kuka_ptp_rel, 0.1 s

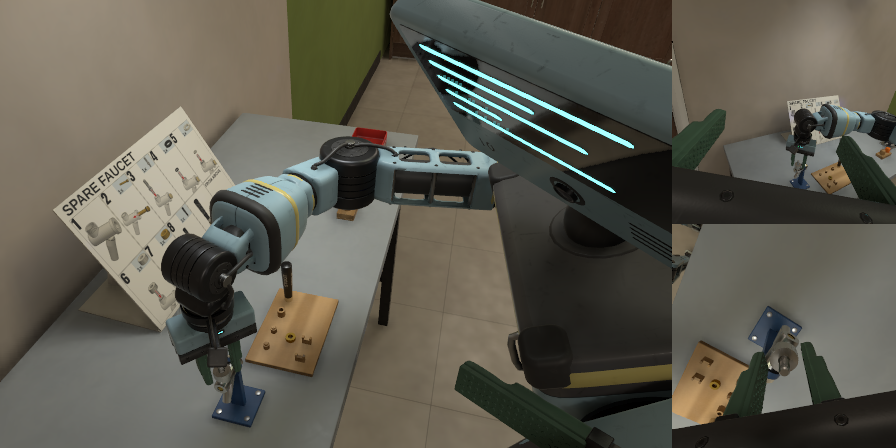R joints 112 3 -88 69 -90 93 -64, 539 23 142, 0 0 -100, 78 63 0, 34. L joints 69 65 39 134 -72 85 18, 284 326 537, 80 -60 -7, -60 -79 -14, 110. Torso joints 453. Base. Camera 309 472 795, 10 -78 -62, -99 -14 1

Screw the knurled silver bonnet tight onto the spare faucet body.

R: PTP_REL {A1 -0.02, A2 0.09, A3 0.02, A4 0.14, A5 -0.06, A6 -0.08, A7 -11.46}
